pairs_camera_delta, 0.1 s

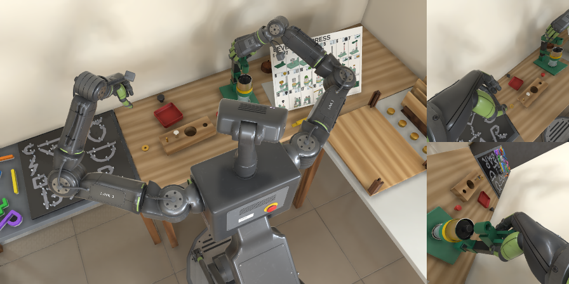R 111 -339 1493, -14 16 98, -94 30 -19, 26, tips 16 25 124, 22 66 126, 4 67 125, -12 62 122, -27 62 110. L -270 -139 1183, 28 50 82, 15 82 -55, 35, tips 16 -21 125, 21 -72 125, 5 -72 125, -13 -72 122, -27 -75 109. Base. Camera 1309, -3 -56 -83

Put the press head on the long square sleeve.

R: position x=+0 y=+5 z=+6 rotation rx=-0.1 ry=+0.0 rz=+0.0 grip=-15 thumb thumb_x=-1 thumb_y=+29 thumb_z=-11 index index_x=-1 index_y=-19 index_z=-6 middle middle_x=+0 middle_y=-9 middle_z=-3 ring ring_x=+0 ring_y=-6 ring_z=-2 little little_x=+0 little_y=+0 little_z=+0 | L: position x=+0 y=+0 z=+0 rotation rx=+0.0 ry=+0.1 rz=-0.1 grip=+1 thumb thumb_x=+0 thumb_y=+0 thumb_z=+0 index index_x=+0 index_y=-1 index_z=+0 middle middle_x=+0 middle_y=+0 middle_z=+0 ring ring_x=+0 ring_y=+0 ring_z=+0 little little_x=+0 little_y=+0 little_z=+0 | base forward=+0 left=+0 turn_left=+0.0
